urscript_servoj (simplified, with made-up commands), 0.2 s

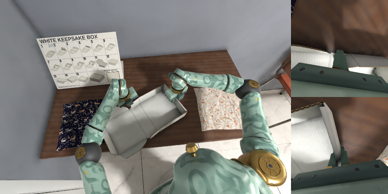R joints 107 46 -87 102 -128 112 15, 561 -223 25, 0 0 -100, 7 -100 0, 9. L joints 100 7 -73 61 -134 108 21, 652 2 27, 2 -21 -98, 7 -98 21, 0. Torso joints 140. Base. Camera 270 90 764, 45 -21 -87, -46 -89 -2
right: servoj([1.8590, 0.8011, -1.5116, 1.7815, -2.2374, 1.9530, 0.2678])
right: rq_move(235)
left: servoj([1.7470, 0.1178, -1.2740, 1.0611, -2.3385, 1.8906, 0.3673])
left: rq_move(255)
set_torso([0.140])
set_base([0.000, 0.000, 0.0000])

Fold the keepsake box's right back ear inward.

right: servoj([1.8426, 0.8014, -1.5158, 1.7757, -2.2386, 1.9400, 0.2685])
right: rq_move(239)
left: servoj([1.7355, 0.1482, -1.2740, 1.1497, -2.3439, 1.9031, 0.4170])
set_base([0.000, 0.000, -0.0002])
